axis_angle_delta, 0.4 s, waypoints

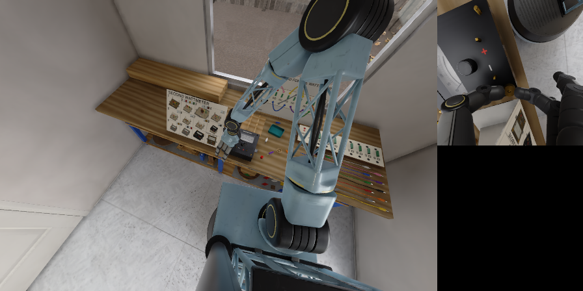R 467 231 835, -1 0 -100, -84 54 0, 16, tips 0 -22 157, 30 95 176, 0 17 159, -30 94 176. Base. Camera 5 216 1663, 48 10 -87, 20 -98 0

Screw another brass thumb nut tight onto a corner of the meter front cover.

position: 0.0 0.0 -0.2; rotation: 0.00 -0.01 -1.00 18.3; gripper: 0.1; thumb: 0.0 1.8 -1.0; index: 0.0 0.0 0.0; middle: 0.0 -2.7 -1.8; ring: 0.0 0.0 0.0
base: 0.0 0.0 0.0
